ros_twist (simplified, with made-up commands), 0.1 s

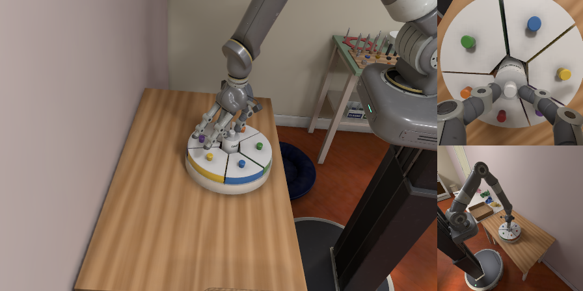R 500 -39 150, -2 -3 -100, 70 71 -4, 25, tips 0 -25 176, 30 123 157, 0 23 178, -30 124 158. Camera 493 829 812, 4 -76 -65, -99 -13 9

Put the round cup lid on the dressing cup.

twist: {linear: {x: 0.001, y: 0.000, z: 0.019}, angular: {x: 0.00, y: 0.00, z: 0.00}}
gripper: {position: 0.025}
thumb: {thumb_x: 0.000, thumb_y: 0.000, thumb_z: 0.000}
index: {index_x: 0.000, index_y: 0.000, index_z: 0.000}
middle: {middle_x: 0.000, middle_y: 0.000, middle_z: 0.000}
ring: {ring_x: 0.000, ring_y: 0.000, ring_z: 0.000}
